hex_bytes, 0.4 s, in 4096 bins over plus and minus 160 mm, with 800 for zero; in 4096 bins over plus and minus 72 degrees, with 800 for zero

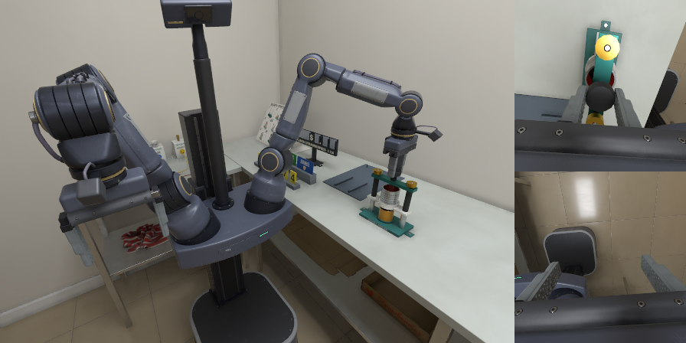R -241 274 322, 0 100 0, -86 0 -51, 110. L 440 381 731, 0 100 0, -83 0 -56, 36. Base. Camera 588, -3 43 90, 100 6 0

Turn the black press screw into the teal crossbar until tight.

8008008008008008000008067FE802801806D57B46800800800
